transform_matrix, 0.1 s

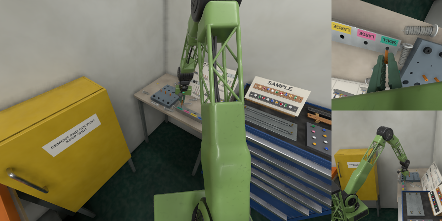R 777 -6 83, 0 0 -100, 21 98 0, 8. Base. Head -5 44. Camera 22 187 741, 72 -6 -69, -9 -100 0
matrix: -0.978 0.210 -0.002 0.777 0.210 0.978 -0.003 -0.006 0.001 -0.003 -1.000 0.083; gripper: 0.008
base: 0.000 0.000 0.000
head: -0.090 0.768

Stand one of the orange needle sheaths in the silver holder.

matrix: -0.978 0.210 -0.001 0.777 0.210 0.978 -0.003 -0.005 0.001 -0.003 -1.000 0.077; gripper: 0.000
